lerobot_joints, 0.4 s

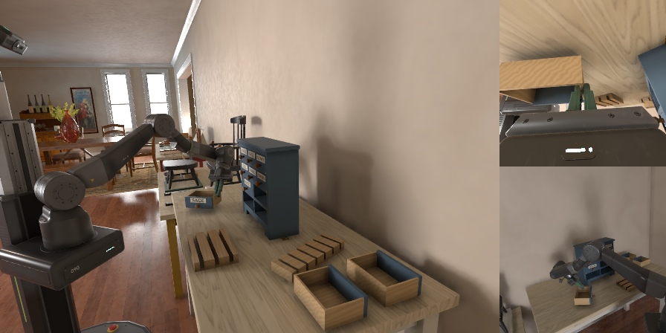R joints -72 72 40 -16 105 -22, 351 523 853, 7 -64 -77, 99 10 1, 5. Torso joints 431. Base. Camera 975 -555 1252, -38 90 -21, 93 38 -4
{"j1.pos": -72.5, "j2.pos": 71.9, "j3.pos": 40.2, "j4.pos": -15.5, "j5.pos": 104.5, "j6.pos": -22.2, "grip.pos": 4, "t1.pos": 430.8, "forward.pos": 0.0, "left.pos": 0.0, "turn_left.pos": 0.0}

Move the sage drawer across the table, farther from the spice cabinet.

{"j1.pos": -71.9, "j2.pos": 73.2, "j3.pos": 40.8, "j4.pos": -13.6, "j5.pos": 103.9, "j6.pos": -18.8, "grip.pos": 0, "t1.pos": 430.9, "forward.pos": 0.0, "left.pos": 0.0, "turn_left.pos": 0.0}
